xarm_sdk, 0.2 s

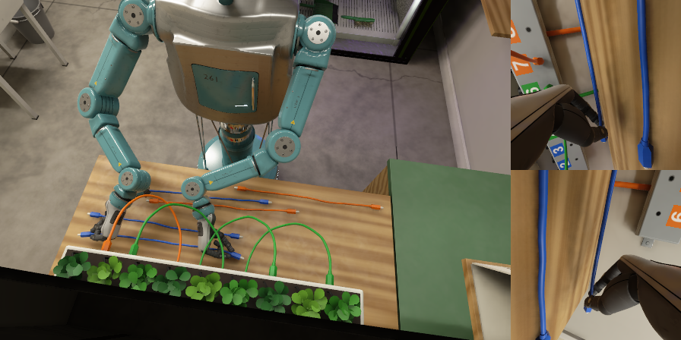R 601 -331 47, 24 -80 -55, 96 28 2, 0, tips 15 39 125, 16 57 126, 7 45 63. L 598 84 47, 23 80 -55, -96 27 -1, 0, tips 16 -38 124, 17 -56 126, 6 -45 63. Base. Camera 765 156 975, -44 -3 -90, -14 99 3
right.set_servo_cartesian([601.3, -331.2, 46.5, 178.0, 56.8, 104.5])
right.set_gripper_position(0)
right.move_thumb(15.2, 38.7, 124.8)
right.move_index(15.9, 56.5, 126.2)
right.move_middle(6.7, 44.5, 63.1)
left.set_servo_cartesian([597.5, 83.8, 47.1, -178.5, 56.6, -104.2])
left.set_gripper_position(0)
left.move_thumb(15.8, -37.9, 124.3)
left.move_index(16.8, -56.0, 125.8)
left.move_middle(6.3, -44.6, 63.2)
base.move(0.0, 0.0, 0.0)

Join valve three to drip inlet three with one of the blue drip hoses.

right.set_servo_cartesian([575.6, -326.9, 49.3, 178.6, 55.7, 104.0])
right.move_thumb(16.3, 52.2, 119.8)
right.move_index(18.2, 42.3, 121.3)
right.move_middle(6.7, 44.6, 63.0)
left.set_servo_cartesian([575.1, 88.1, 48.9, -178.0, 55.7, -103.3])
left.set_gripper_position(3)
left.move_thumb(16.7, -49.8, 120.3)
left.move_index(18.6, -42.4, 120.8)
left.move_middle(6.3, -44.5, 63.0)
base.move(-0.1, 0.0, 0.0)
